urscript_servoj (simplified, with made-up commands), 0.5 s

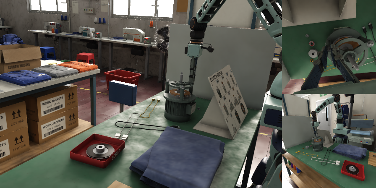R joints -12 34 -43 106 29 52 127, 473 -172 208, 1 0 -100, -14 99 0, 13. Torso joints 439. Base. Camera 64 1067 520, 48 -82 -31, -86 -51 5
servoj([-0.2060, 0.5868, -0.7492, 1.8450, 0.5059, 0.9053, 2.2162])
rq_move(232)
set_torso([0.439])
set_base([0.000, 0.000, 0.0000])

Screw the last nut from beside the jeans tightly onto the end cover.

servoj([-0.2058, 0.5940, -0.7500, 1.8384, 0.5083, 0.9160, 2.2302])
rq_move(203)
set_base([0.000, 0.000, 0.0001])
